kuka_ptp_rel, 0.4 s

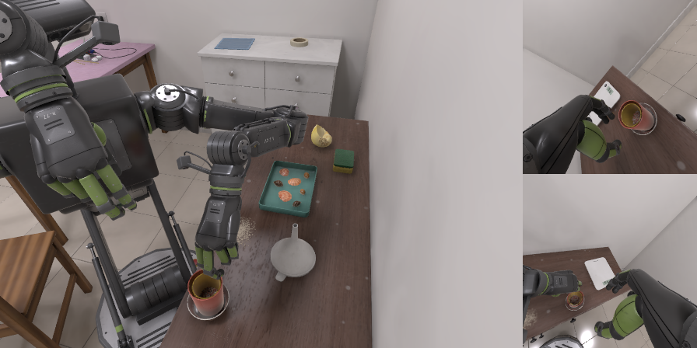R joints 132 14 -85 95 -78 90 -89, 389 54 365, -12 19 -97, 99 -5 -13, 62, tips 15 8 124, 24 84 126, 6 86 125, -10 40 66, -22 39 60. L joints 68 59 -54 126 75 -74 8, 432 176 145, 14 9 -99, -62 78 -2, 39, tips 15 -21 124, 24 -75 125, 7 -74 125, -10 -40 65, -21 -39 59. Torso joints 337. Camera 777 79 660, -67 37 -65, 50 86 -2

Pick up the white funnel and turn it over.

R: PTP_REL {A1 -8.16, A2 2.72, A3 0.88, A4 -4.77, A5 1.31, A6 -7.44, A7 3.23}
R: GRIP(41.0)
R: SET_thumb({thumb_x -0.1, thumb_y 6.0, thumb_z 0.0})
R: SET_index({index_x 0.2, index_y -7.0, index_z 0.1})
R: SET_middle({middle_x 0.1, middle_y -7.7, middle_z 0.0})
L: PTP_REL {A1 -4.41, A2 13.95, A3 4.32, A4 -1.96, A5 4.87, A6 4.12, A7 2.78}
L: GRIP(32.7)
L: SET_thumb({thumb_x 0.0, thumb_y -2.0, thumb_z 0.9})
L: SET_index({index_x 0.1, index_y 1.2, index_z 0.2})
L: SET_little({little_x -0.3, little_y -0.3, little_z 1.2})
